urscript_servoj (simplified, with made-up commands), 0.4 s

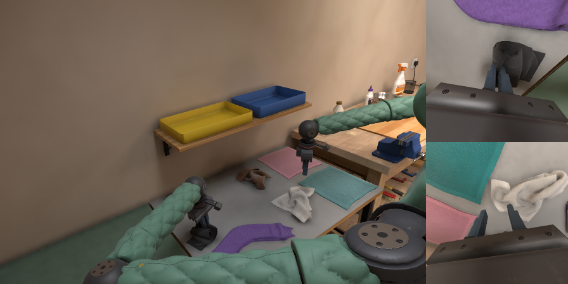R joints 95 61 -104 120 87 -80 19, 659 -300 134, 0 0 -100, -64 77 0, 44. L joints 77 54 -91 109 82 -72 70, 734 229 49, 5 -17 -98, -25 95 -18, 7. Torso joints 648. Camera -49 678 856, 75 -50 -43, -57 -82 -6
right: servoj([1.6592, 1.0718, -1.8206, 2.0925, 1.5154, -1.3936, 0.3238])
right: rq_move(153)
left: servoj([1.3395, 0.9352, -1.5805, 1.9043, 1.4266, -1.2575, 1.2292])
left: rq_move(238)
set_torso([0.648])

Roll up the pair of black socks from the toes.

right: servoj([1.6600, 1.0717, -1.8202, 2.0923, 1.5163, -1.3946, 0.3237])
left: servoj([1.2955, 1.0557, -1.5287, 1.9526, 1.5192, -1.0677, 1.1482])
left: rq_move(242)
set_torso([0.647])
